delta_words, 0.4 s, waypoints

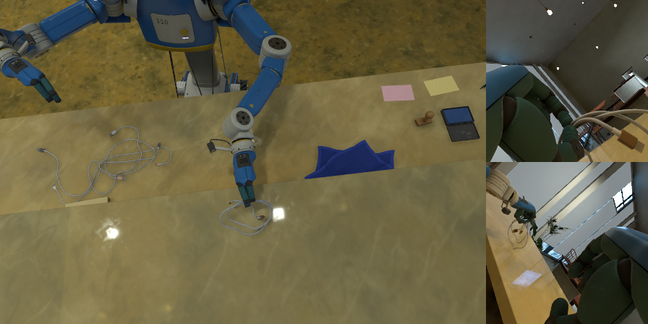R -535 744 471, 36 84 -41, 68 -53 -51, 17, tips 17 24 107, 17 70 108, 6 43 74. L -25 842 205, 14 66 -74, -13 75 65, 0, tips 18 -37 107, 19 -50 108, 7 -45 63. Base. Camera 1226, -4 93 36, 100 5 0

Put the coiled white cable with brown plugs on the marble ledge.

R right 0 close 1t500500500i500500500m500500500 L left 5 down 38 away 25 tipaway 2t502482489i504516487m500500500 B500500500
